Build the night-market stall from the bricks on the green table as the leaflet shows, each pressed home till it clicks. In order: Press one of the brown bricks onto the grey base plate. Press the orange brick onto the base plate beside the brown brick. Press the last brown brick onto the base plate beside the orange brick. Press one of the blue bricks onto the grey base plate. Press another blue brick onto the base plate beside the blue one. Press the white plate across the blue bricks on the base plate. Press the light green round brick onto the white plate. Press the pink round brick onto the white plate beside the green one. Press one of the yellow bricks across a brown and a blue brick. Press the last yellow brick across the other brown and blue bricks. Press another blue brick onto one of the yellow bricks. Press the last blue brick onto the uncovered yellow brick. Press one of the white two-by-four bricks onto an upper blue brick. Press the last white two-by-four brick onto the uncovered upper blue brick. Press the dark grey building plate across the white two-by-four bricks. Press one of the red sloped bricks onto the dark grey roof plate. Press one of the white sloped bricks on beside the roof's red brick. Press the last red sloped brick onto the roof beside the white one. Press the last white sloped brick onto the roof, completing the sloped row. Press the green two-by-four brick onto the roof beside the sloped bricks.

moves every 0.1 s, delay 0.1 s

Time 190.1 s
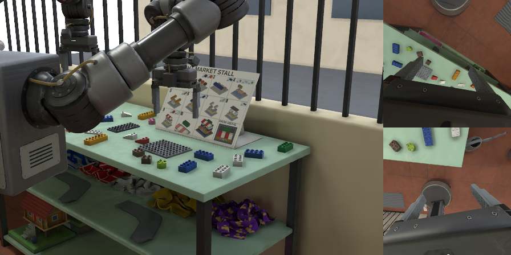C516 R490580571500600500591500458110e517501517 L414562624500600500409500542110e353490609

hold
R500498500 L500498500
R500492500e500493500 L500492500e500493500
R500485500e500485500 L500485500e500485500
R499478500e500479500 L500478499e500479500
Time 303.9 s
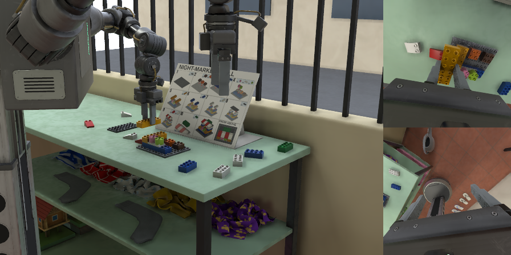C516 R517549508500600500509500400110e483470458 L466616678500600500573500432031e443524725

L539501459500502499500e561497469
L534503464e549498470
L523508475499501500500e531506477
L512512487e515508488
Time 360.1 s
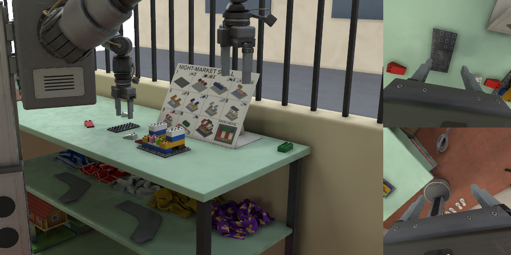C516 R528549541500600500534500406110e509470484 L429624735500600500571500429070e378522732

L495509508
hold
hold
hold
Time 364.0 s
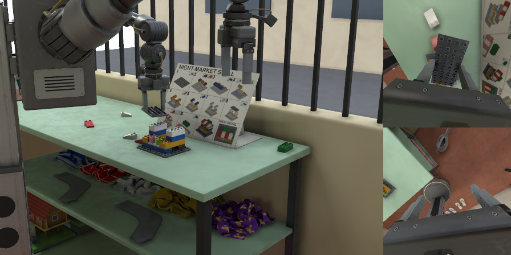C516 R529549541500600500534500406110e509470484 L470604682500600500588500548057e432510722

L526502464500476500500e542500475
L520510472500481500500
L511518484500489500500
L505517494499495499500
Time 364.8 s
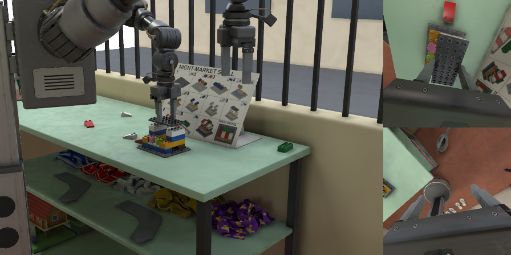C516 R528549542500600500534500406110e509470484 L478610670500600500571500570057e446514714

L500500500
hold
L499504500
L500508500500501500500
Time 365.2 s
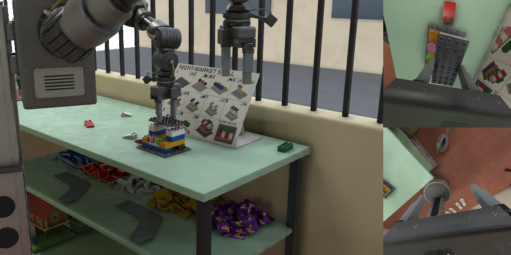C516 R529549541500600500534500406110e509470484 L479610670500600500571500570057e446514714

L500508500
L501505500
L500503500
L500504500
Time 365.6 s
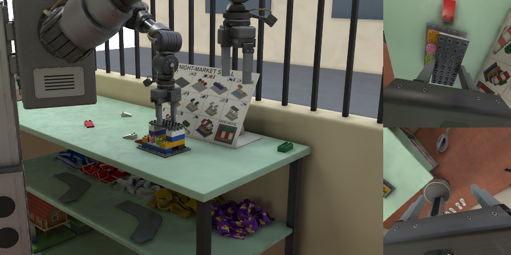C516 R529549541500600500534500406110e509470484 L479613670500600500572500570057e447516714

L499508500
L500512500
L500517500
L500520500
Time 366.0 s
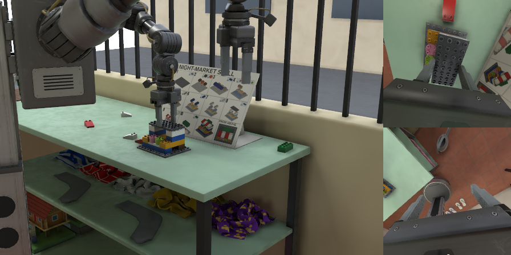C516 R528549541500600500534500406110e509470484 L479614670501600500572499570057e447518714

L499520500
L499516500
L499509500
L499501500
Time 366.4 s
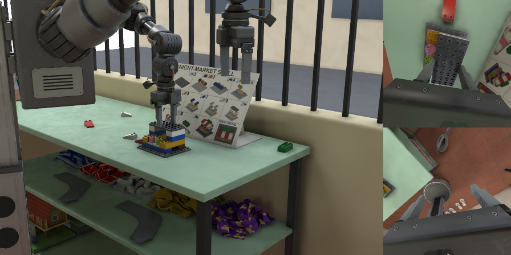C516 R528549541500600500534500406110e509470484 L479614670501600500572499570057e447518714

L499499500
hold
hold
hold
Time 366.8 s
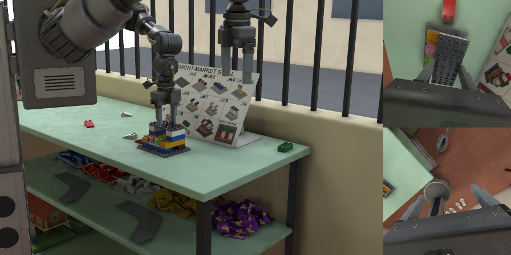C516 R529549541500600500534500406110e509470484 L479614670500600500572500570057e447518714

hold
L501499500500500500513
hold
hold
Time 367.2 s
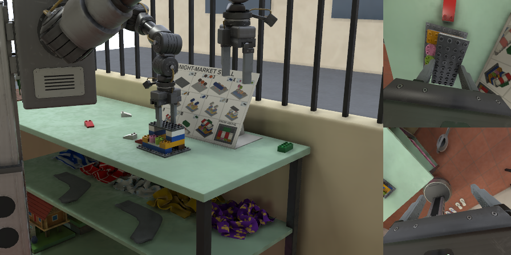C516 R529549541500600500534500406110e509470484 L479614670500600500572500570062e447518714

hold
L499498500
L499489500500502500500e500489499
L498479499500505500500
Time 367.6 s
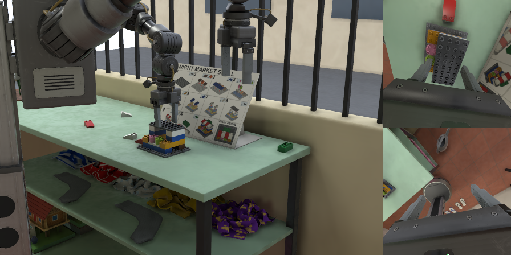C516 R529549541500600500534500406110e509470484 L478613670500600500572500570070e447518714

L493475498500514500500
L488479497500524500500
L485488497500530500500
L484496498500533501500
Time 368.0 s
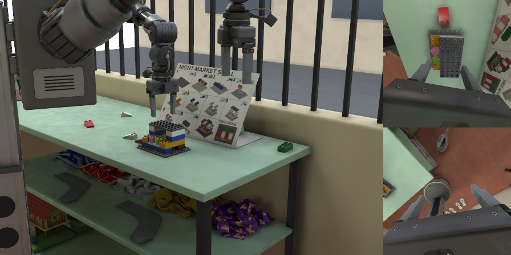C516 R528549541500600500534500406110e509470484 L475604669501600500587499549070e445511715

L484501498501534501500
L485503497501534500500e498500502
L485505497500533500500e498500501
L485506498500534500500
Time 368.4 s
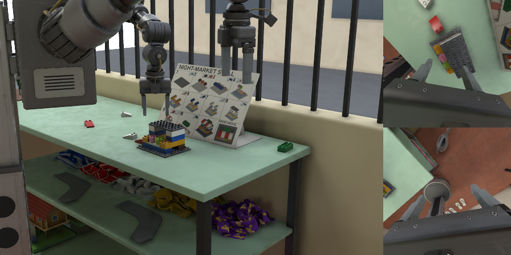C516 R529549541500600500534500406110e509470484 L469604668500600500600500501070e443510716

L485507499500534500500
L487506501500534500500
L488506503500534501500
L489506504500534501500
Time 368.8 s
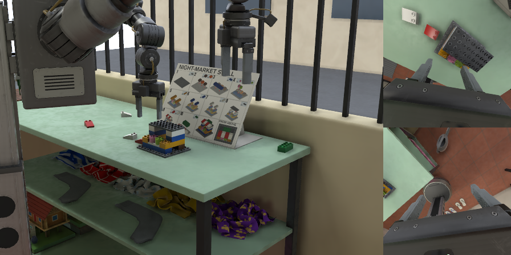C516 R529549541500600500534500406110e509470484 L462607668500600500585500447070e441513718

L491507505500533500500e493504504
L492506507500533500500
L493506509500533500500
L493506511500534500500
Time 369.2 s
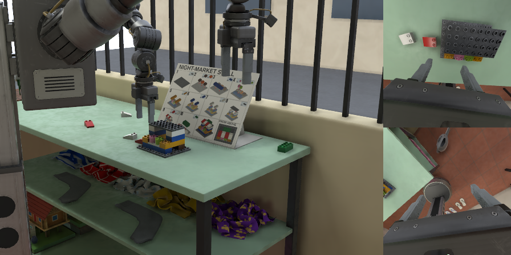C516 R529549541500600500534500406110e509470484 L459610670500600500555500417070e438514720

L494506513500534500500
L496506514500534500500
L497507514500534500500e485502508
L497508515500534500500e486501507
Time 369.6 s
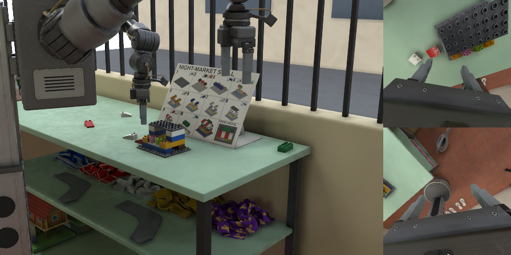C516 R528549541500600500534500406110e509470484 L457613676500600500509500400070e432517723

L497509516500534500500
L498511516500533500500
L497516515500532500500
L498519514500530500500
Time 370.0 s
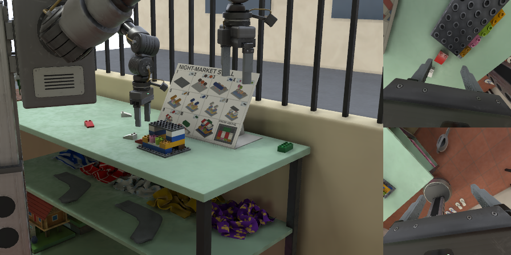C516 R529549541500600500534500406110e509470484 L455618683500600500455500411070e424520726

L499522510500521500500
L499521506500512500500
L499514502500505500500
hold
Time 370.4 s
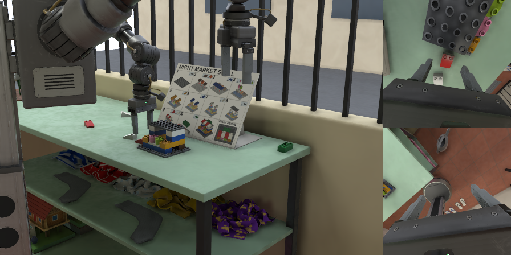C516 R529549541500600500534500406110e509470484 L455626686499600500437499422070e423524727

L500500500500500499500
hold
hold
L501506499500501500474
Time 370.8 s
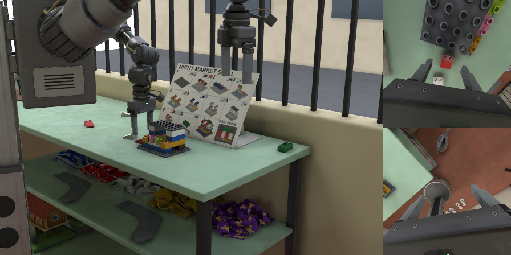C516 R528549541500600500534500406110e509470484 L455626686500600500437500422070e422525727

L502513498
L501518499
L500518500e505509497
L499514500
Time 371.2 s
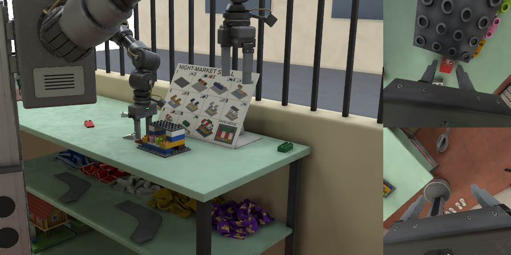C516 R529549541500600500534500406110e509470484 L455633686500600500436500423044e424529726

L500508500
hold
hold
L500500499
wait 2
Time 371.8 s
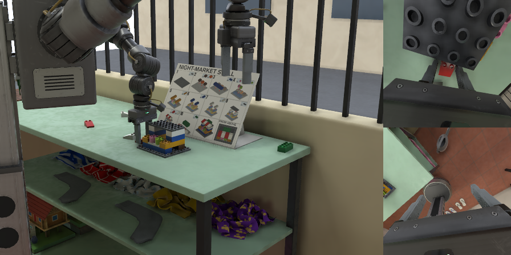C516 R529549541500600500534500406110e509470484 L455635686500600500436500423044e425530726

hold
L500491500
L500482500
L500479500
L500481500
